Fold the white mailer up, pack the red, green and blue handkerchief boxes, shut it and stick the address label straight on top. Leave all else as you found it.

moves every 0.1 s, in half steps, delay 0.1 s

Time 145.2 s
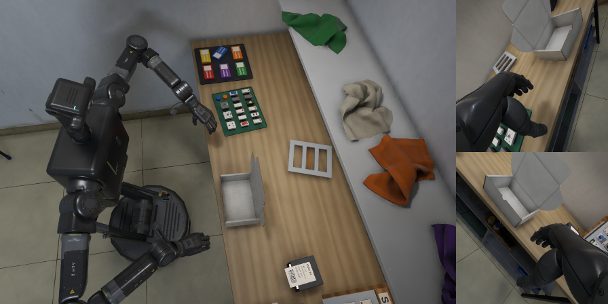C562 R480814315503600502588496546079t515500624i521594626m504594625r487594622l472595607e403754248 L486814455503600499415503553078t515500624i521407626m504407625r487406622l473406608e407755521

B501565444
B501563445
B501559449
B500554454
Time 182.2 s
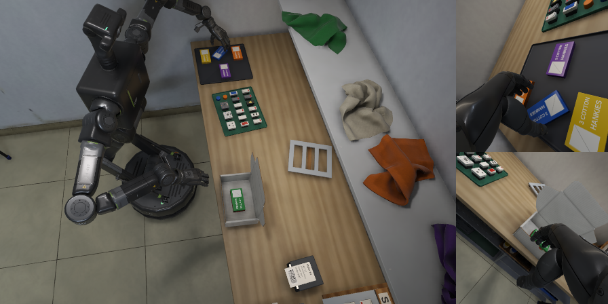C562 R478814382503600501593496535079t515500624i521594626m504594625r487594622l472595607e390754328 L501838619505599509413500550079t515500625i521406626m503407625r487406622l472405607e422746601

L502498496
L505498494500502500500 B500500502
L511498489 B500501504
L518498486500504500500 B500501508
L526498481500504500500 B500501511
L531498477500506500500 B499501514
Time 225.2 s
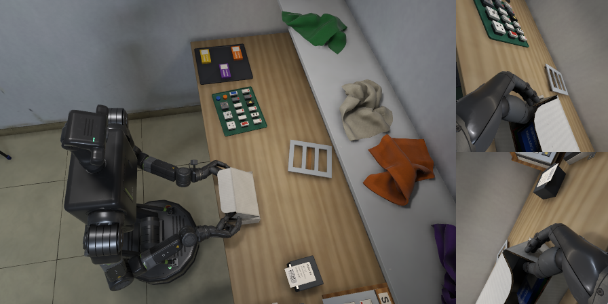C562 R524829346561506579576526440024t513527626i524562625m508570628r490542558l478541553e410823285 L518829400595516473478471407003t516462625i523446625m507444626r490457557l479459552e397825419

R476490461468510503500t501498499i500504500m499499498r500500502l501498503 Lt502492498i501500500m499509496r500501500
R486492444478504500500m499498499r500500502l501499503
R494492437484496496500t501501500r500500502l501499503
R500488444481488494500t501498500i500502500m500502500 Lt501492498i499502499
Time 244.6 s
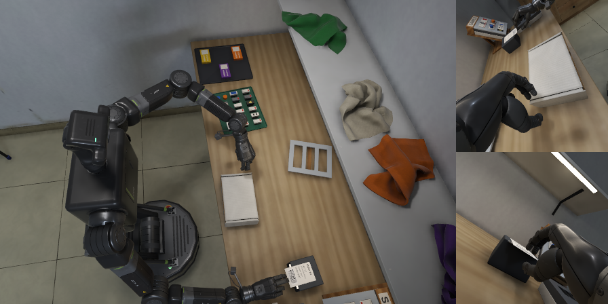C562 R574838283581554522552416515023t515527624i524566625m506566625r490540566l478539559e449812269 L532823410500600500459500591037t515479624i524427625m506427625r491460566l479461559e460757472

hold
hold
hold
R498496502 L498498502
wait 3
R512498503t500501500i500499500m500499500
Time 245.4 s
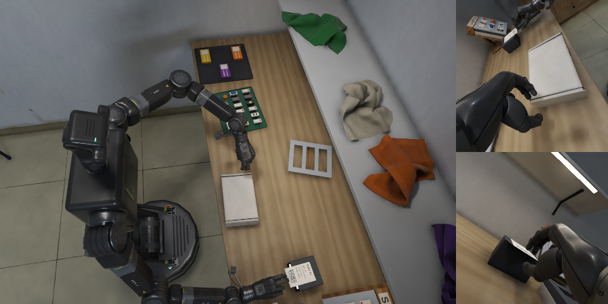C562 R574838284581555522552416515023t515527624i524566625m506566625r490540566l478539559e449812269 L532823411500600500459500591037t515479624i524427625m506427625r491460566l479461559e460757472

R525498507t500503500m500498500
R533498509t500501500i500499500m500499500
R529498509t500503499i500498499m500498499
R521498508t501510498i499494499m500495498r500501498l501500498
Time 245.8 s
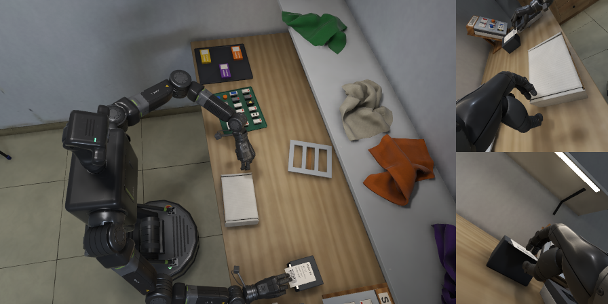C562 R578838285581554522552416515020t515529624i524565625m506564625r490540566l478539559e454810271 L532823411500600500459500591037t515479624i524427625m506427625r491460566l479461559e460757472

R514496505t500500501i500500501m500499500r499500500l501500500
R508498503t500506499i500498500m500497500r500500499l500500499
R502496500t499495501i500502500m500502501r500500501l500500501
Ri500501500m500502501r500500501l500500501
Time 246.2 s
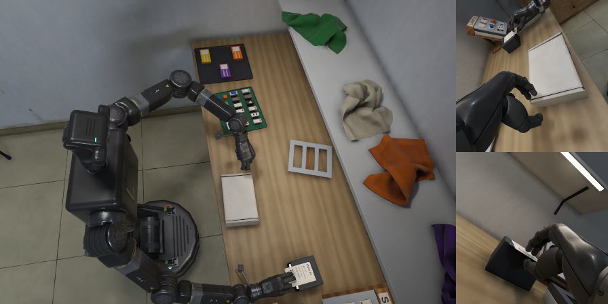C562 R582838286581554522552416515012t515534623i523562625m506561625r490540565l479539558e458809273 L532823411500600500459500591037t515479624i524427625m506427625r491460566l479461559e460757472

hold
hold
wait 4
Rt500504500i500495500m500495500
hold
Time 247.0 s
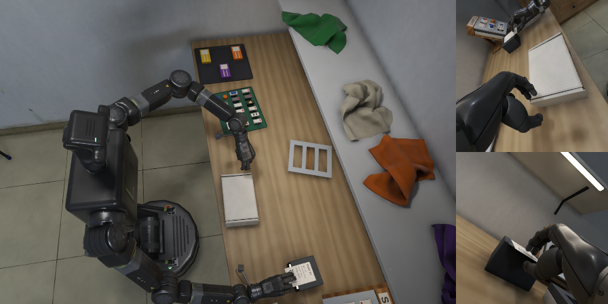C562 R582838286581555522552416515019t515530624i523564625m506564625r490540566l479539559e458809273 L532823411500600500459500591037t515479624i524427625m506427625r491460566l479461559e460757472

Ri500495500m500494500
R498498500t500503501i500495500m500494500
Rt500503501i500495500m500494500 L498498500
Rt500504500i500495500m500499499
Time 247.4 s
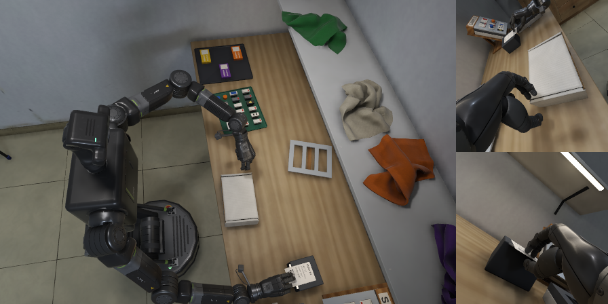C562 R582838286581554522552416515009t515534624i524558625m506557626r490540566l479539559e458809273 L532823411500600500459500591037t515479624i524427625m506427625r491460566l479461559e460757472

Rt500506500i500494500m500500499
Rt500506500i500499500
Rt500506500
Rt500505498i499494498m500498499
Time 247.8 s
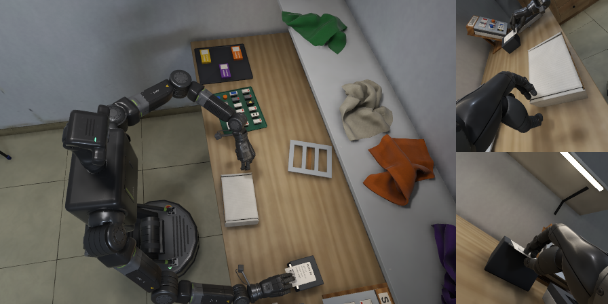C562 R582838286581554522552416515004t515537625i525556627m506557625r490540566l479539559e458809273 L532823411500600500459500591037t515479624i524427625m506427625r491460566l479461559e460757472

Rt501508496i498490497m500495498r500500497l500500498
Rl501500497
Ri498492497r500500497
R496498500r500500497l501501497
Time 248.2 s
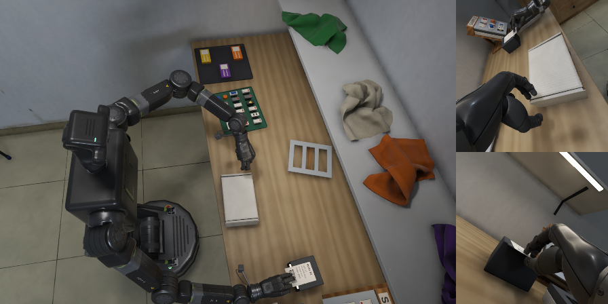C562 R582838286581554522552416515001t515539624i524554626m507555625r490540563l479539557e458809273 L532823411500600500459500591037t515479624i524427625m506427625r491460566l479461559e460757472

R494488499t501508498r500500497
R492472499r500500497l500500498
R490448499r500500497l500500498
R486428497
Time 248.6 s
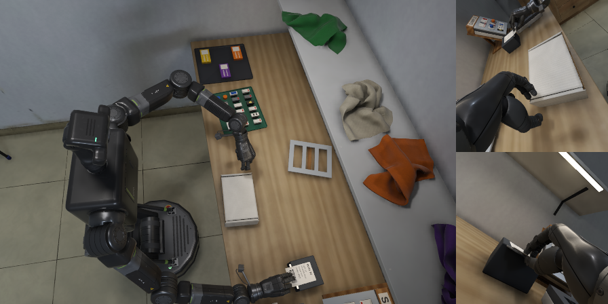C562 R582835286581554522552416515000t515541624i524553626m507554625r490540560l479540554e456809270 L532823411500600500459500591037t515479624i524427625m506427625r491460566l479461559e460757472

R481418494r500501498l500501498
R477416494
R467420493
R461428490i499496499m499497499r500501498l500501499
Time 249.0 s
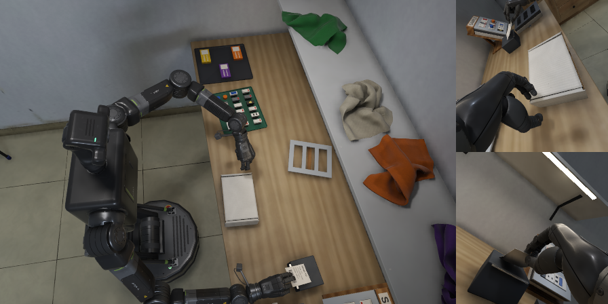C562 R578819284581555522553416515000t515541624i524552625m507554625r490541558l478541552e450805259 L532823411500600500459500591037t515479624i524427625m506427625r491460566l479461559e460757472

R469452493
hold
R496496502t501506498r499502499
hold
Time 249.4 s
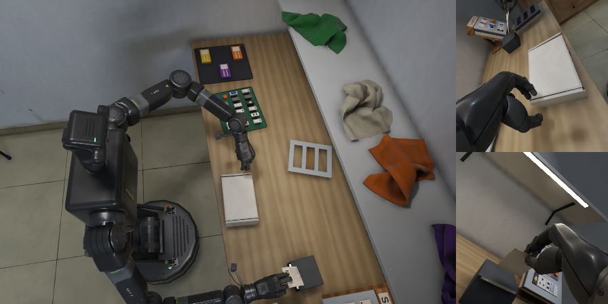C562 R573812283581555522553416515000t515541624i524552626m506554625r490542556l478542551e446803254 L532823411500600500459500591037t515479624i524427625m506427625r491460566l479461559e460757472

hold
hold
hold
hold
hold
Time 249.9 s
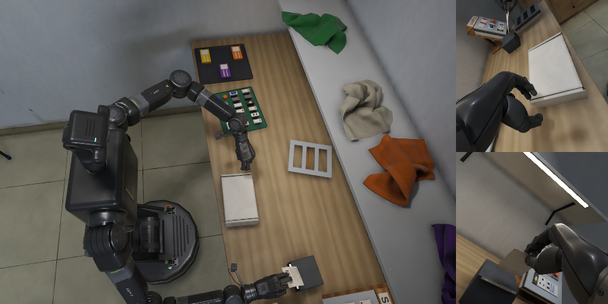C562 R573812283581555522552416515000t515541624i524552626m506554625r490543556l478542551e446804254 L532823411500600500459500591037t515479624i524427625m506427625r491460566l479461559e460757472

Re503492494
hold
Re503490490
hold
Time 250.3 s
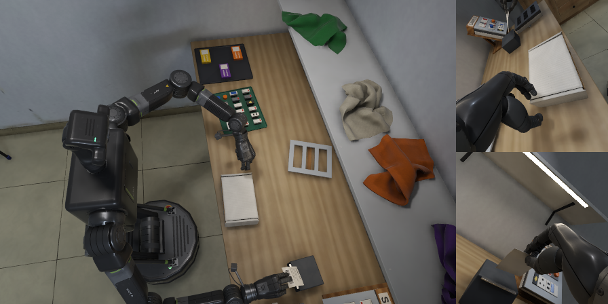C562 R574812283581555522552416515000t515541624i524552626m506554625r490543556l478542551e446803253 L532823411500600500459500591037t515479624i524427625m506427625r491460566l479461559e460757472

Re503490488
hold
Re503488488
hold
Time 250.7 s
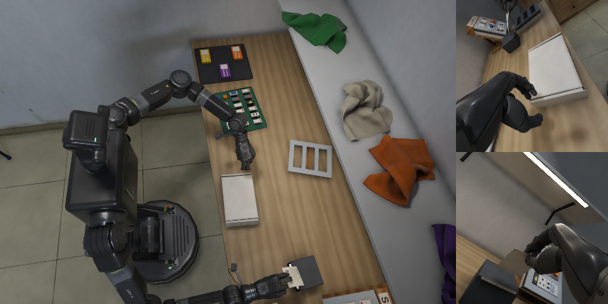C562 R574812283581555522552416515000t515541624i524552626m506554625r490543556l478542551e447801251 L532823411500600500459500591037t515479624i524427625m506427625r491460566l479461559e460757472

Re505486488
hold
Rt500506498m500497498e505484486
R498496502e508482485
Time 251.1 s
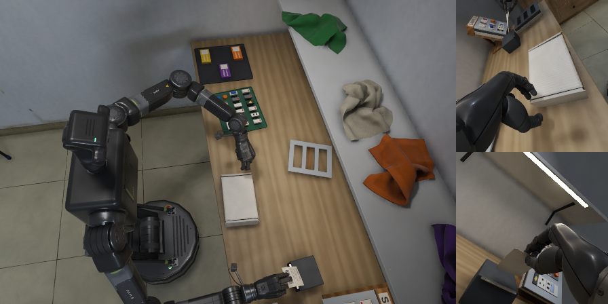C562 R573812283581555522552416515000t515541624i524552626m506554625r490543556l478542551e447799249 L532823411500600500459500591037t515479624i524427625m506427625r491460566l479461559e460757472

Re508478483
Re508478483
Re510474483
Re512468479
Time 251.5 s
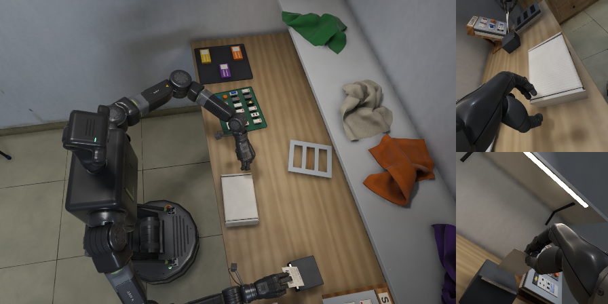C562 R574812283581554522552416515000t515541624i524552626m506554624r490543556l478542551e449794246 L532823411500600500459500591037t515479624i524427625m506427625r491460566l479461559e460757472

Re514464479
Re518462480
Re520458480
Re520456480
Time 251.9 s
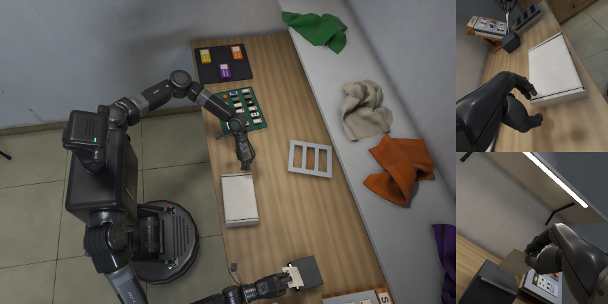C562 R574812283581554522552416515000t515541624i524552626m506554624r490543556l478542551e451789243 L532823411500600500459500591037t515479624i524427625m506427625r491460566l479461559e460757472

R491498513e516468486
R476498542502502498500e498496496
R459498570502504498500e487520507
R451500585502506498500e485530512
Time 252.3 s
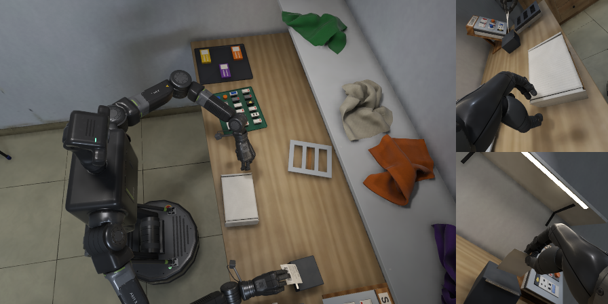C562 R570812290581554522552416513000t515541624i524552626m506554624r490543556l478542551e452784240 L532823411500600500459500591037t515479624i524427625m506427625r491460566l479461559e460757472

R449496585502506498500e490528515
R451500585502506498500e496528518
R451498583502504496500 L498498500
R451500585502504496500
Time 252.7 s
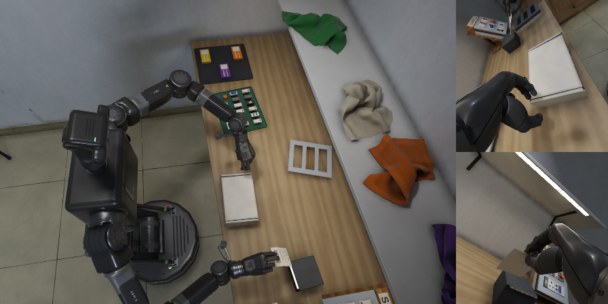C562 R562812304583553519552415510000t515541624i524552626m506554624r490543556l478542551e451788242 L532823411500600500459500591037t515479624i524427625m506427625r491460566l479461559e460757472

R453498584502506496500
R451500585502506498500
R451500583502504498500
R451498583504504496500 L496498500
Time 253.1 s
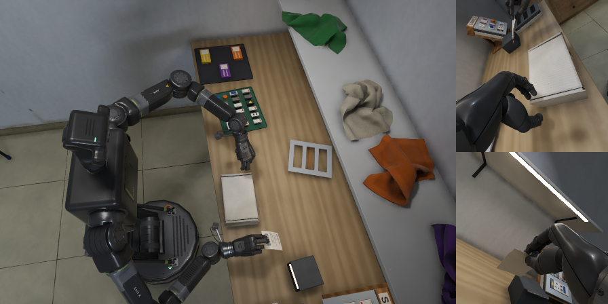C562 R553812321584551517550414507000t515541624i524552626m506554624r490543556l478542551e451796249 L532823411500600500459500591037t515479624i524427625m506427625r491460566l479461559e460757472

R453498584502504496500
R451500583502506496500
R451500583502506498500
R451500583504506498500
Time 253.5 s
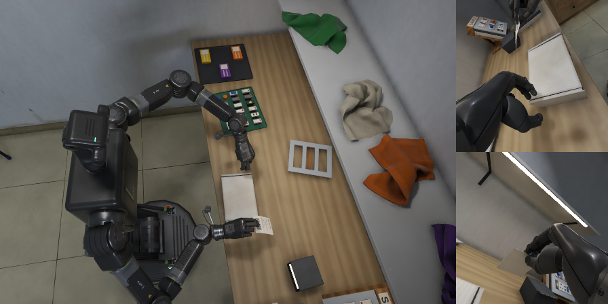C562 R542813339586549515549413503000t515541624i524552626m506554624r490543556l478542551e450807262 L532823411500600500459500591037t515479624i524427625m506427625r491460566l479461559e460757472

R453498584502504496500e499538566
R451500583502504496500e497536570
R451498581502506496500e494534574
R451500581504506498500e490532579
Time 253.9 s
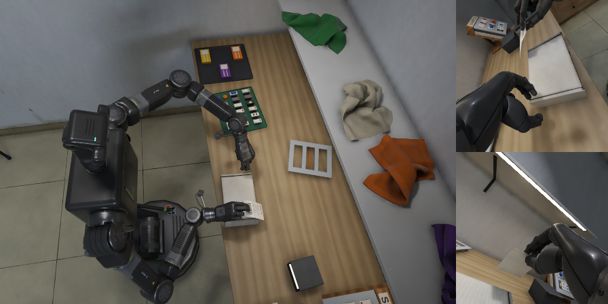C562 R535813354587547513547412500000t515541624i524552626m506554624r490543556l478542551e450813272 L532823411500600500459500591037t515479624i524427625m506427625r491460566l479461559e460757472

R452500579502504498500
R456504576502504498500
R464510561502504498500 L496498498
R476524538
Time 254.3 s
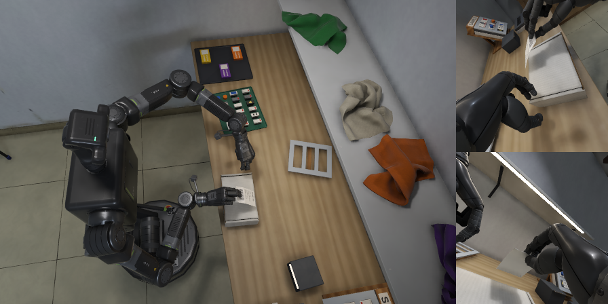C562 R525814371588545510546411497000t515541624i524552626m506554624r490543556l478542551e447819290 L532823411500600500459500591037t515479624i524427625m506427625r491460566l479461559e460757472

R486528519
hold
R498504500
hold
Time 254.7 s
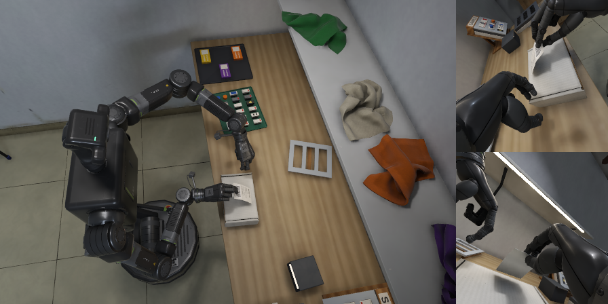C562 R524818373589545510546411497000t515541624i524552626m506554624r490543556l478542551e446820293 L532823411500600500459500591037t515479624i524427625m506427625r491460566l479461559e460757472

R498498498
L498498498500498500500
hold
R498498496
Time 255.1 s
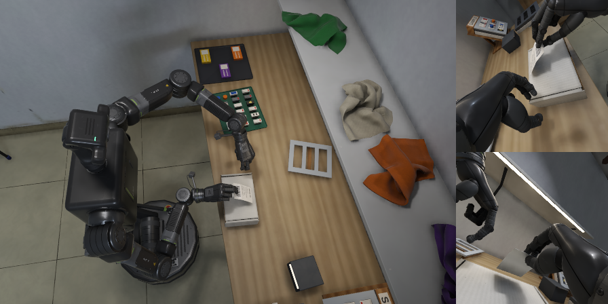C562 R524818373589545510546411497000t515541624i524552626m506554624r490543556l478542551e446820293 L532823411500600499459500591037t515479624i524427625m506427625r491460566l479461559e460757472

R499498494
hold
hold
hold
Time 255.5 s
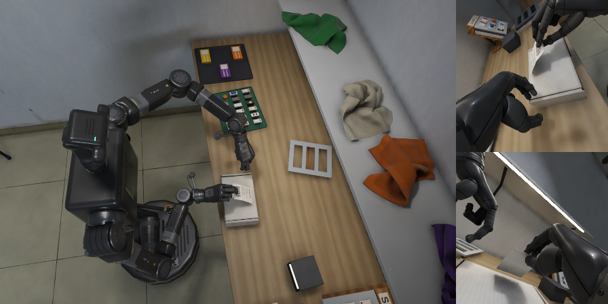C562 R524818373589545510546411497000t515541624i524552626m506554624r490543556l478542551e446820292 L532823411500600500458500591037t515479624i524427625m506427625r491460566l479461559e460757472

R500508500502500500500
R500518500504498500500 L498496496
R496526500 L504496482
R490524497502498502500 L508498465500502498500
R484524496 L514500445502504498500
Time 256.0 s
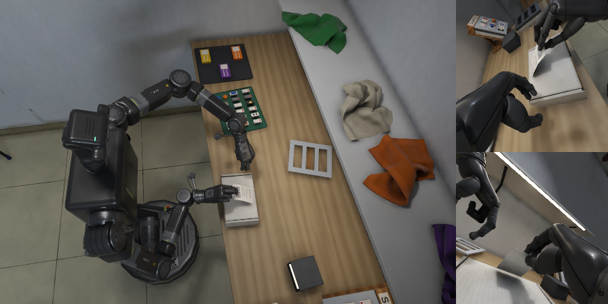C562 R524821373588545512546411496000t515541624i524552626m506554624r490543556l478542551e445820293 L532823410500600499458500591037t515479624i524427625m506427625r491460566l479461559e460757472

R483524494500500504500e494502495 L515502433502508500500e539500458
R482524496500500504500 L521506416500516500500e548508441
R486522497500500504500 L522512404500524500500e554516425
R490522497499500506500 L523522396500526500500e553526413
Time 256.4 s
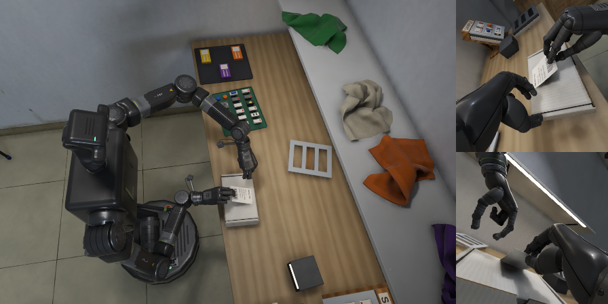C562 R521826373587547512548412496000t515541624i524552626m506554624r490543556l478542551e444821292 L535824398500600500464500593037t515479624i524427625m506427625r491460566l479461559e467757464

R492518497499500508500 L520526406500526500500e543530414
R496512498499500510500 L512532427500518500500e531528429
R496508500499500512500 L505536448500510498500e517524450
R498504500499500510500 L503536468
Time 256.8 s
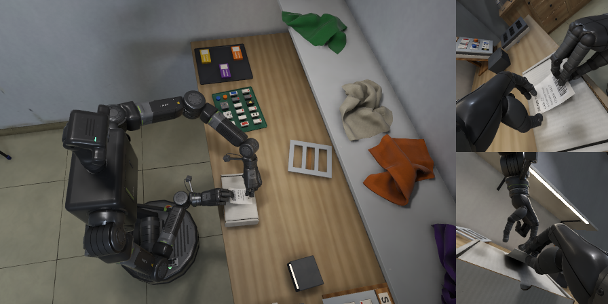C562 R520830372585552512552415496000t515541624i524552626m506554624r490543556l478542551e442821292 L539829380499600500480500598037t515479624i524427625m506427625r491460566l479461559e476763447

R498502502499500506500 L500530482
L501522494
L498518498
hold
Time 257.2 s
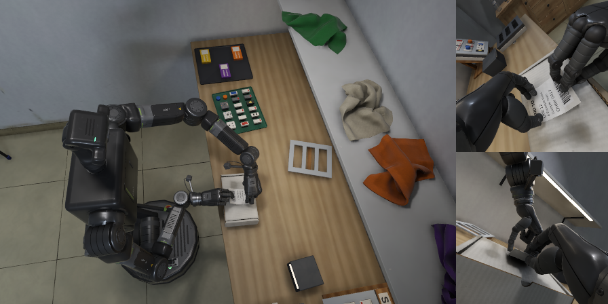C562 R520831373582556512557418496000t514541624i524552626m506554624r490543556l478542551e442821292 L540835375500600500481500598037t515480624i524428625m506427625r491460566l479461559e477767442

Lt500497500i500501500m500501500
Lt500492499i500503500m500503500r499500498l500500498
L498510502t501487498i499505499m500505499r500500497
Ll500500497
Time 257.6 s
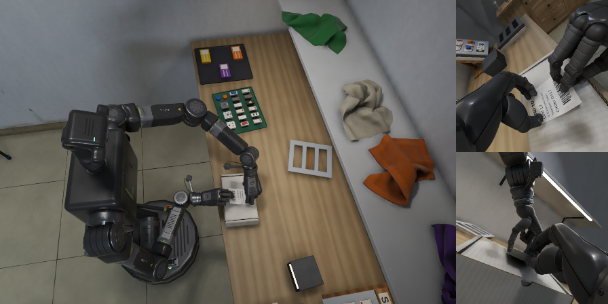C562 R519831373582556512556418496000t514541624i524552626m506554624r490543556l478542551e442821292 L540835375500600500481500598036t515479624i524428625m506428624r490460566l479461559e477767442

Lt500494499i499503500r500500497
Lt500502501i500501501m500499501r500500497l501499498
R500498502 Lt499505501i500499501m500498501l501499498
Lt499510502i501496501m500495502r500500502l500500502
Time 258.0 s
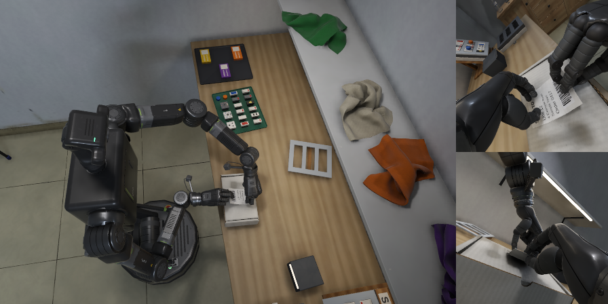C562 R519831373582556512556418496000t514541624i524552626m506554624r490543556l478542551e442821292 L540836374500600499481501598023t516470623i523431625m506432624r490460561l479460555e477767442

Lt499511501
Lt499511501i501495500m500495501
Lt499510501r500500502l500500502
Lt500509502i500495501m500495502r500500502l500500502
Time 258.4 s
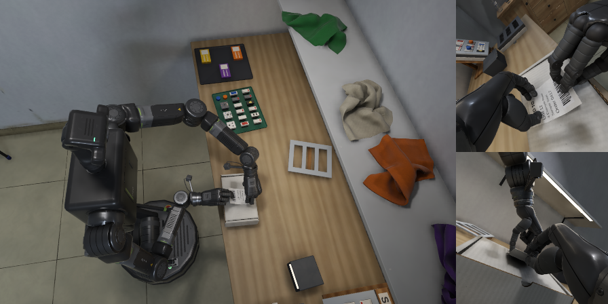C562 R520831373582556512556418496000t514541624i524552626m506554624r490543556l478542551e442821292 L540836375501600499481501598033t515477623i524428625m506430624r490460564l479461558e477767442

Rt500503499i500498499m500499499
Rt499500500i500499500m500499500 Lm500495502
Rt500499500i500501500m500501500 Lt499507501i500499500
Rt500498500i500502500m500502500 Li500501500
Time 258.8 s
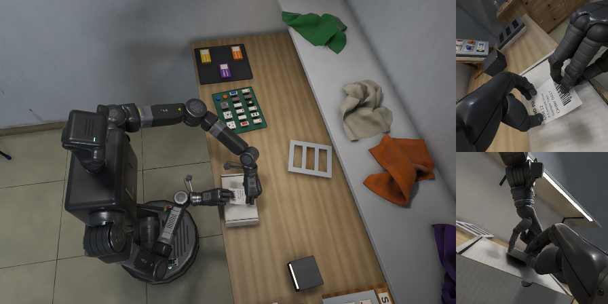C562 R519831373582556512556418496000t514541624i524552626m506554624r490543556l478542551e442821292 L540835375501600500481500598038t515479625i524425626m506428625r490460566l479461559e477767442

Rt500498500i500503500m500503500
Rt500497500i500504500m500504500 Li500502500
Rt501492500i500509500m500507501r500498504l500499502 Lt499505500
Rt501491500m500505501r500499503l501497503 Lt499504500
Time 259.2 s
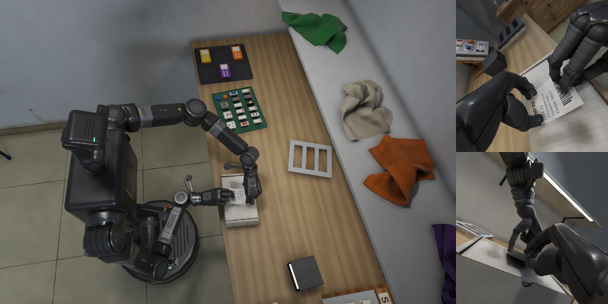C562 R519831373582556512556418496003t514538624i524555626m506557624r490543556l478542551e442821292 L540835375501600500481500598039t515481625i524426626m506428625r490460566l479461559e478767442

Rt502492500r500498507l501498505 Li500502499m500495501
Rt502495500l500499503
Rr500500504l500500502 Lt499502500
Rt502499500r500500502l500500502 Li500499500
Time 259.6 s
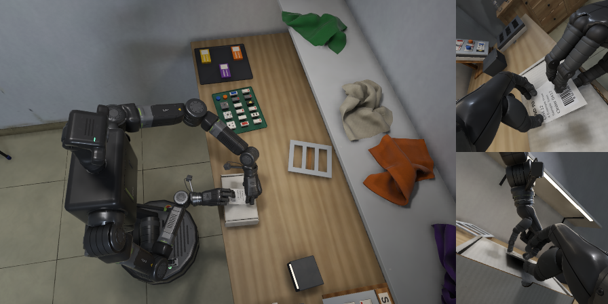C562 R520831373582556511556418496018t514529624i524562626m506562625r490541562l478539556e442821292 L540835375501600500481500598039t515481625i524428625m506427625r490460566l479461559e478767442

Rt502500500r500500502l501499502
Rt502501500l501500502 Lt500502500m501496502
Rr500500502l501500502 Lt500501500
R496500502t502502500
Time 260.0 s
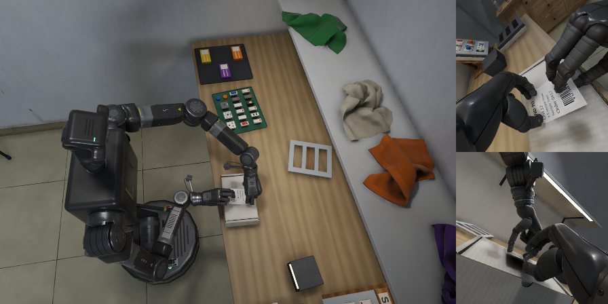C562 R520831373582556512556417497019t515528624i524563626m506562625r490541565l479539558e442821292 L540835375501600500481500598039t515481624i524427625m506427625r490460566l479461559e478767442

R488500499
R476498498t501502500 Lt499500500
R466496497
R466498495t499501500 Lt499499500
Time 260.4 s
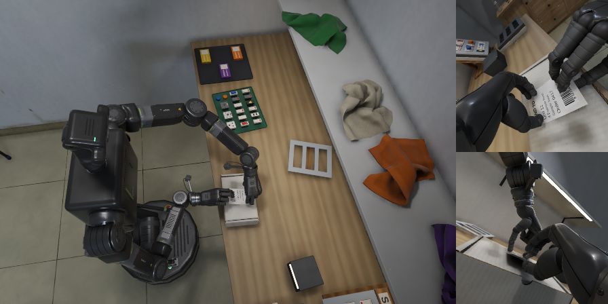C562 R517831373582556512556418497017t516530624i524563626m506562625r490541566l479539560e440822291 L540835375501600500481500598039t515481624i524427625m507427625r490460566l479461559e477767442

R470498495t499501500 Lm499497502
R473498493500498502500t499499500i499501500m500502500 Lt499499500
R482494476497492506500 Lt499498500
R490492457493484509500t499497500i500503500m500503500
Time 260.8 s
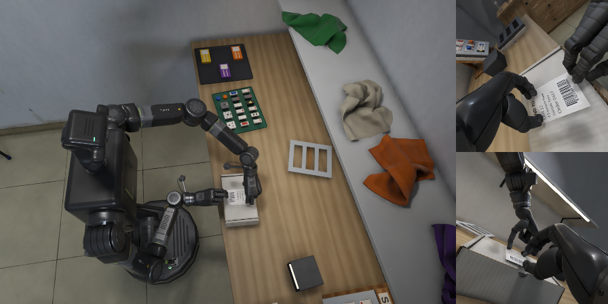C562 R511831372582556512557418497016t516531624i524563626m506562625r490541566l479539560e437822290 L540835375501600500481501598039t515481624i524427625m506427625r490460566l479461559e477767442

R502484440491478513500m500503500
R507482432488474515500t500498500e521458394 L500508502m500498502
R509480431488474515500t500497500i500503500m500503500e528446388 L500496502t500497501
R507482430488472515500 L498486502
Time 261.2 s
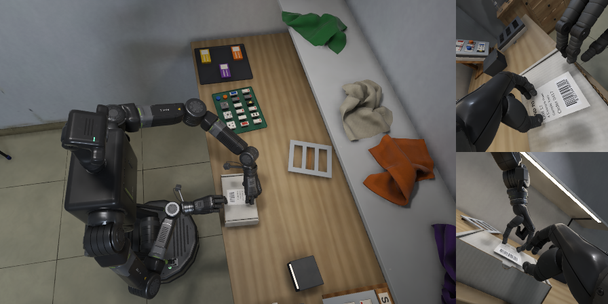C562 R510829362575563519563423509022t515528624i524566626m506566625r490541566l479539560e438818274 L540835375501600500481501598039t514480624i524427625m506427625r490460566l479461559e477767442

R507480432488472517500t500496500i500504500m500504500 L488484501t501499500
R507480434488474515500 L476488500t501501499m500501499
R502484458493484509500 L458496498m500502498
R498494482 L448500497t500501500
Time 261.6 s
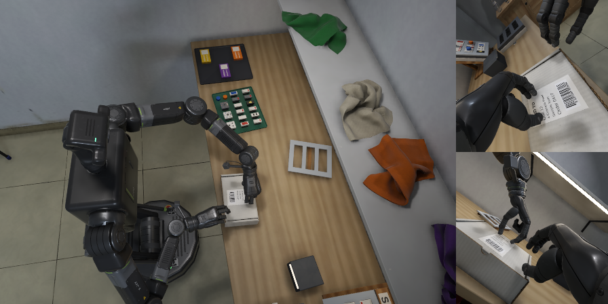C562 R511826347562573527567432529031t515524624i524570626m506570625r490541566l479539560e444801250 L537833375500600500481500598037t515478624i524427625m506426627r490460566l479461559e476765446

L462504498m500501499e492496521
R498498502498500500500 L482508500e497496508
L498514500
L500518500
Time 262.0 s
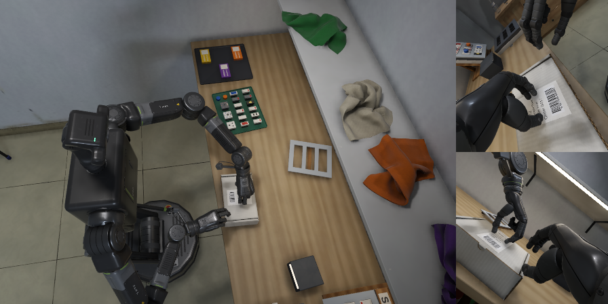C562 R511825347561574527568433530031t515524624i524570626m506570625r490541566l479539560e444801250 L531835374500600500481500598037t515479625i524427625m506427625r490460566l479461559e475765449

L498514500
L496510502
R500500502 L498498502
L496484502
